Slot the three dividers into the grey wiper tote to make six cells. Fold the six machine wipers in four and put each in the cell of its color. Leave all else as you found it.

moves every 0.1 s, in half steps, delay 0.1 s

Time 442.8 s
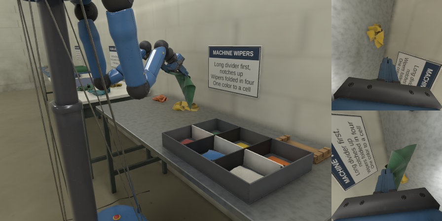C516 R527548598558569543441572463002e466547509 L501548642554569549559428536002e409550582

hold
R505500493
hold
hold
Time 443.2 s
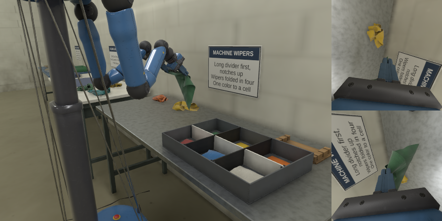C516 R527548598558569543441572463002e467547509 L501548642554569549559428536002e409550582

hold
hold
hold
R503502495498502501500 L494502505504496505500
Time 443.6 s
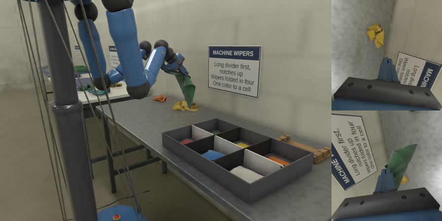C516 R527548598558569543441572463002e467547509 L501548642554569549559428536002e409550582

R503504495501500504500 L495504504506494508500
R501506494501498507500 L496506501506492511500
R499508496502496509500 L494506499506490513500
R497508497503496513500 L496508498505486516500
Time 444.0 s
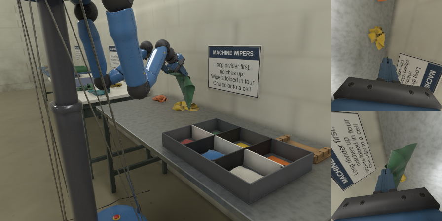C516 R526549598553572546439569462002e467547508 L500549641547571553562431537002e410550582

R494510499503494516500 L496510495507486518500
R496512501504492517500 L497512493507486518500
R494512502505490516500 L497512493505486519500
R494508502504492515500 L499508493504488517500
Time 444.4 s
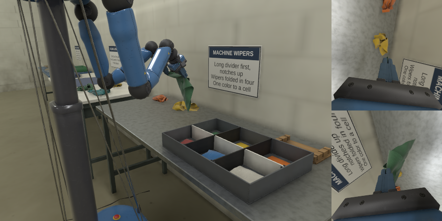C516 R525552599540576551433562460002e469547508 L500552639532573560567438540002e415549583

R493506503503494513500 L499508493504492515500
R494506502503496510500 L498506494503494510500
R496504501502496506500 L497502497502494506500
R497502500501498504500
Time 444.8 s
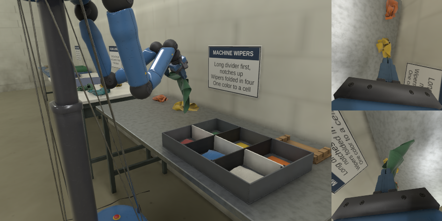C516 R524553599533578554430558458002e470547508 L500553638523574563570442543002e419549583

L499500498501500502500
hold
hold
hold
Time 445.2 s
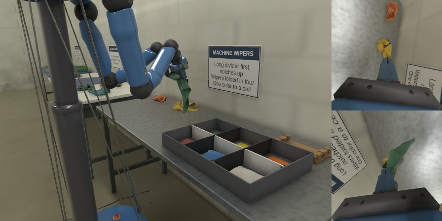C516 R524553599532578554430557458002e470547508 L500553638522574564570442542002e419549583

hold
hold
hold
L500498500498500501500
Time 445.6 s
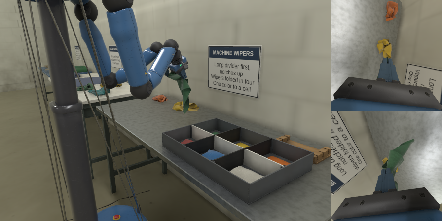C516 R524553599532578554430557458002e470547508 L500553638522574563570442542002e419549583

hold
L500500500
hold
hold
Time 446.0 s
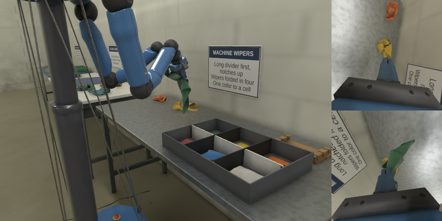C516 R524553599532578554430557458002e470547508 L500553638522574563570443543002e419549583

hold
hold
hold
hold
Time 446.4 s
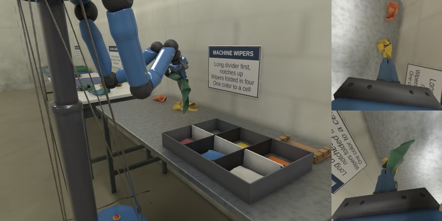C516 R524553599532578554430557458002e470547508 L500553638522574563570443543002e419549583

hold
R500498500499498496500 L499502498497500497500
R498496501498496491500 L496504498495498491500
R497492500497494487500 L495506497493496488500
R496488498496490483500 L493510495489496486500
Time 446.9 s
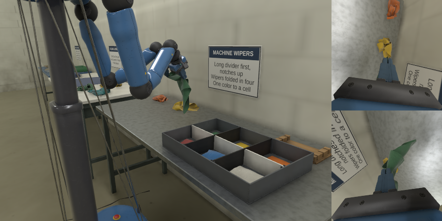C516 R524553599535577554434561455002e469547507 L499554638525575561566441546002e417549583

R494486499494488477500 L492514493486496480500
R496486501491488474500 L491514492483496475500
R496484501493488472500 L490516490483496475500
R494484502493486472500 L491518489483496475500
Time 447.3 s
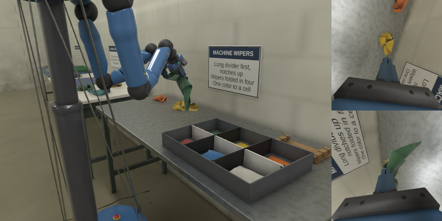C516 R523549599544572553451569447002e467548506 L497557636537577552554437555002e410550581

R494482502493486472500 L493518488481494474500
R495482504493488472500 L493518488481494474500
R494484505493488472500 L491518486483494475500
R492484506492486471500 L493518485483494475500
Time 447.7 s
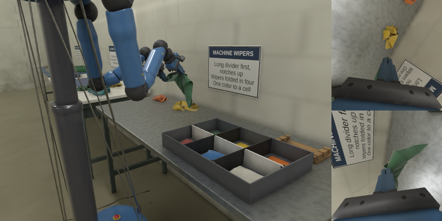C516 R522546600553565554473574438002e465549504 L496562633549575544539436566002e400551578

R491482508493486469500 L493518485484496474500
R492482506494486471500 L493518485484496474500
R491482508493486472500 L495516484483494475500
R492484509493488472500 L496516483483494475500
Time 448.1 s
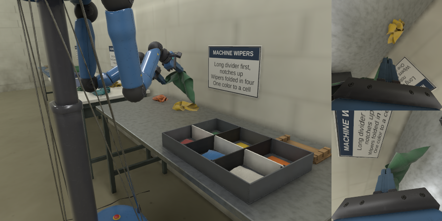C516 R520542602561555557497574433002e462549502 L494566630562570536524439576002e391550573

R490486510493488472500 L498516481481496474500
R490486510493486472500 L498516481481496474500
R489486512493486472500 L498514481483494475500
R488488510493486472500 L499514480483494475500
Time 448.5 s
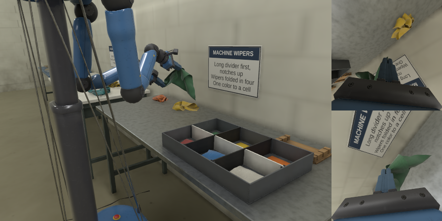C516 R518539604566545561519568429002e461550500 L494569626573561530510447584002e384549568

R488488510493486472500 L499512480483496475500
R488488510494486471500 L499510483484496474500
R488490510494488471500 L499510483484494474500
R488492510493488472500 L499510480483494475500
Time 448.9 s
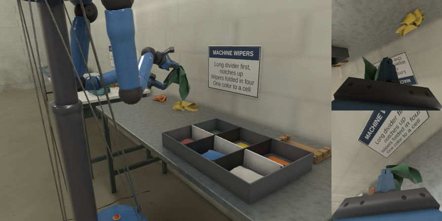C516 R515537607568534565540558429002e460550497 L494572622583550526497458591002e378547563

R489494509494488477500 L500506484485496479500
R492496506495490481500 L498506488488496482500
R494498505496492485500 L498504491490498488500
R495498504497494490500 L499502493492498491500
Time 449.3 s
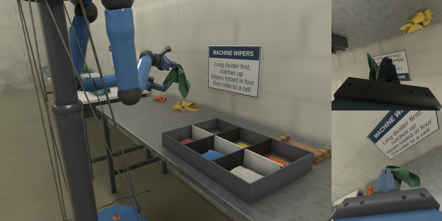C516 R513536608567526569553548430002e459550495 L494573619588540524489468594002e375546561

R497498503498498494500
hold
L500500500
hold
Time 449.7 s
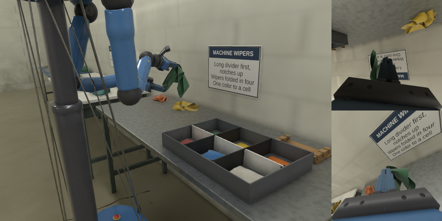C516 R512535609567525570555545430002e459550495 L494573618589539524488470595002e374545561

hold
hold
hold
R500498497 L502500499
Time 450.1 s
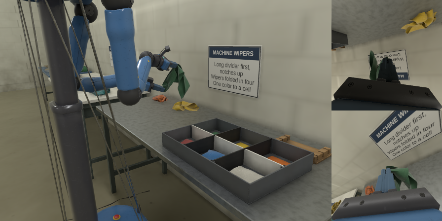C516 R512535609567525570555546430002e459550495 L494573618589539524488470595002e374545561

hold
hold
hold
hold
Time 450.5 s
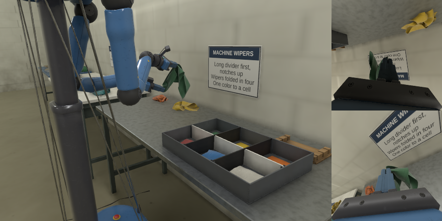C516 R513535608567525570555546430002e459550495 L494573618589539524488470595002e374545561

hold
hold
hold
hold
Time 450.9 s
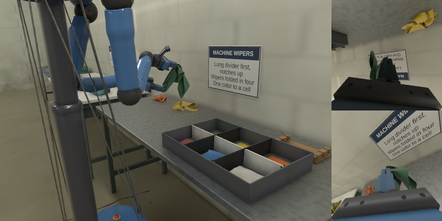C516 R513535608567525570555546430002e459550495 L494573618589539524488470595002e374545561

hold
hold
hold
hold
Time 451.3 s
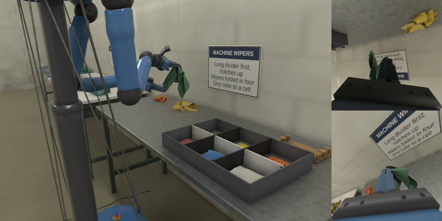C516 R513535608567525570555546430002e459550495 L494573618589539524488470595002e374545561

hold
hold
hold
L500500500500500500534
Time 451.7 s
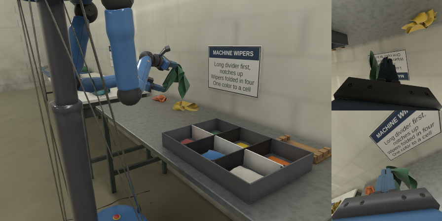C516 R513535608567525570555546430002e459550495 L494573618589539524488470595002e374545561

hold
hold
hold
hold
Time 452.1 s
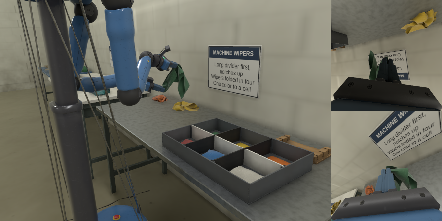C516 R513535608567525570555546430002e459550495 L494573618589539524488470595019e374545561

hold
hold
L496498498
L489498499
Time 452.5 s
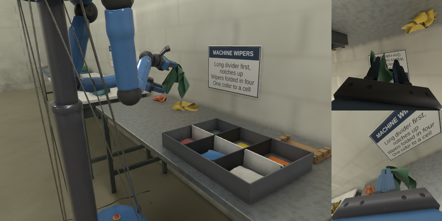C516 R513535608567525570555546430002e459550495 L494573618589539524488470595036e374545561

L481498502
L478498505
L475504507497506500500
L475510510492514499500
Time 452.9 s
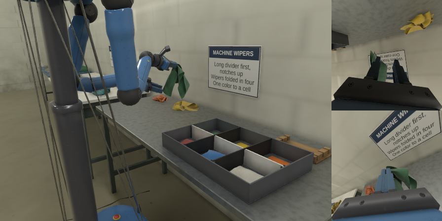C516 R512535608567525570555546430002e459550495 L489574619589539522490471595036e374544557

L480514514487520497500
L488516517487524497500
L491520520487526497500
R501500502 L491524520485526497500
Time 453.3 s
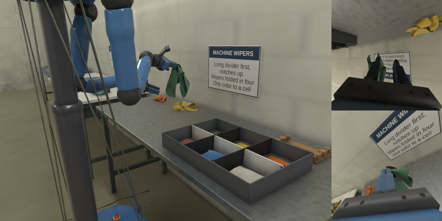C516 R513535608567525570555546430002e459550495 L485577623592538502506480598036e385547556

L490524519485526497500
L488522520486526499500
L488522520486526499500
L488522520486524499500
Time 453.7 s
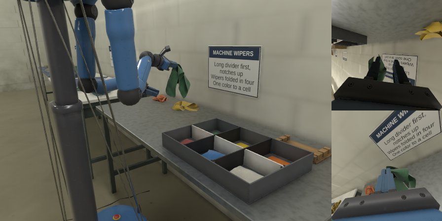C516 R513535608567525570555546430002e459550495 L483582627591535480525490596036e395550568

L490520519487522500500
L491516515489520499500
L493514511492516499500
L495510509493512501500
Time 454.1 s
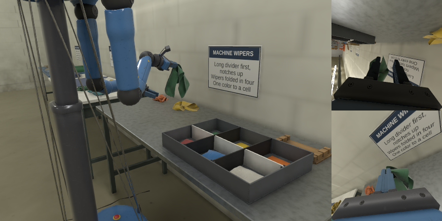C516 R513535608567525570555546430002e459550495 L481586631588531463539498592036e401551580

L497504505
L498502501500502500500
hold
hold
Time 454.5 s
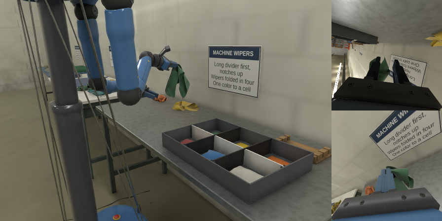C516 R513535608567525570555546430002e459550495 L480587632586531460542500591036e402551582

L500498500
hold
hold
hold
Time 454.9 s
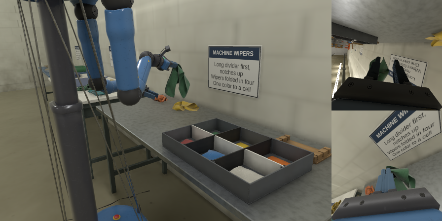C516 R513535608567525570555546430002e459550495 L480587632586531460542500591036e402551582

hold
hold
hold
hold
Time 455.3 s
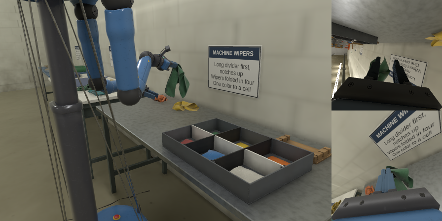C516 R513535608567525570555546430002e459550495 L480587632586531460542500591036e402551582

hold
hold
hold
hold
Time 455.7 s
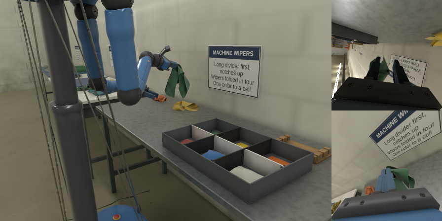C516 R513535608567525570555546430002e459550495 L480587632586531460542500591036e402551582

hold
hold
hold
hold
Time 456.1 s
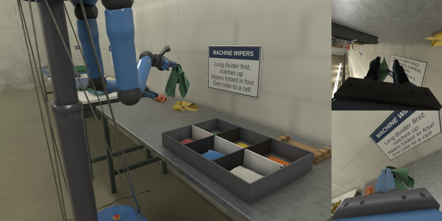C516 R513535608567525570555546430002e459550495 L480587632586531460542500591036e402551582

hold
hold
hold
hold
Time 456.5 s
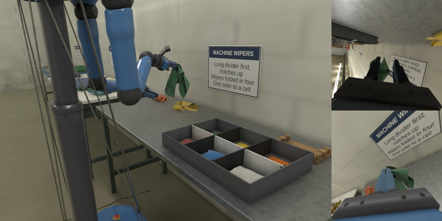C516 R513535608567525570555546430002e459550495 L480587632586531460542500591036e402551582

hold
hold
hold
hold
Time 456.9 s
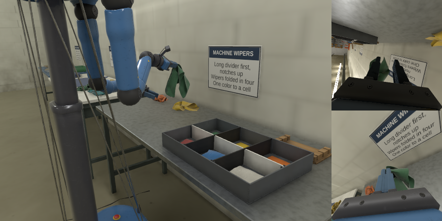C516 R513535608567525570555546430002e459550495 L480587632586531460542500591036e402551582

hold
hold
hold
hold
hold
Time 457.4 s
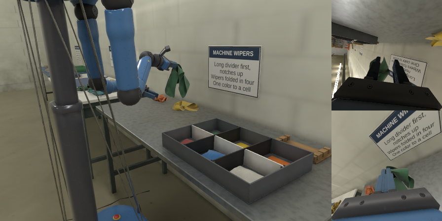C516 R513535608567525570555546430002e459550495 L480587632586531460542500591036e402551582

hold
L502500493499498498500
L506500485499494498500
L507500477499492498500
L512498470497490497500
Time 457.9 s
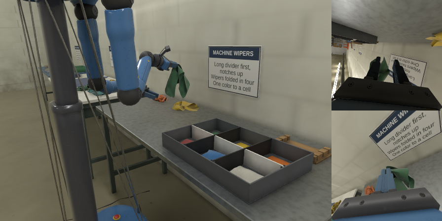C516 R513535608567525570555546430002e459550495 L481587629588530463539500592036e400551578

L515498462499486496500
L514500457499484496500
L513500461498486494500
L512498467498488494500
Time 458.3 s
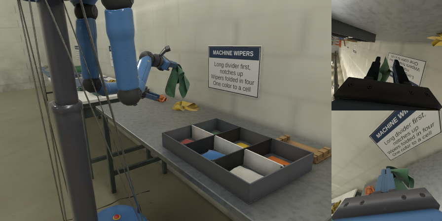C516 R513535608567525570555546430002e459550495 L484587621592527471530500595036e395550568

L508498475497490497500
L506500485499494498500
L504500492
L500500497
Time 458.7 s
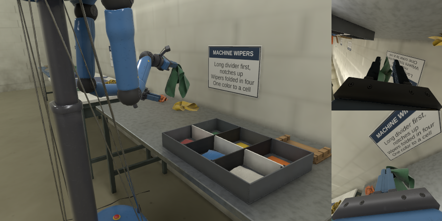C516 R513535608567525570555546430002e459550495 L486587616594524477524501597036e392549564

hold
hold
L507498499
L516496500500502497500
L521494501499506496500
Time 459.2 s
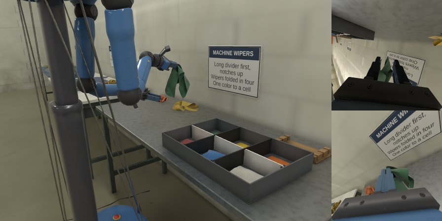C516 R513535608567525570555546430002e459550495 L487587616594524477524500597036e392549565

L527492501498508494500
L537488501498508494500
L544488500498510494500
L544486500498510491500
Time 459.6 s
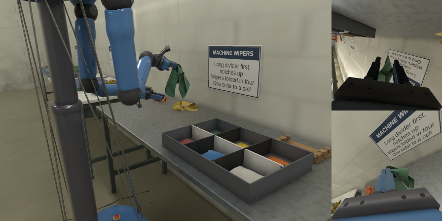C516 R513535608567525570555546430002e459550495 L493585616594520472529501596036e395550570

L544486500498510491500
L544488500499512493500
L544488500498510494500
L543490496498508494500
